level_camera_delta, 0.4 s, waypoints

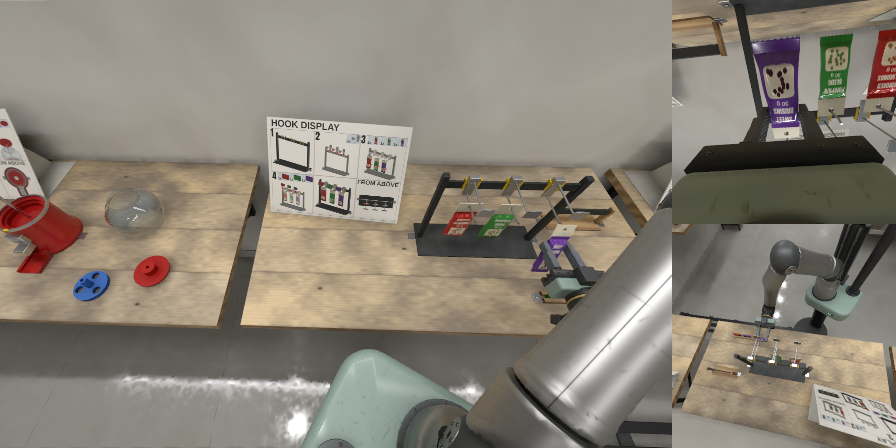R 526 595 339, 3 9 100, -100 -1 3, 42. Base. Camera 773, 0 83 57, 100 0 0

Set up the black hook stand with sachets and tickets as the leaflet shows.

R500507526508501499499 B500500500
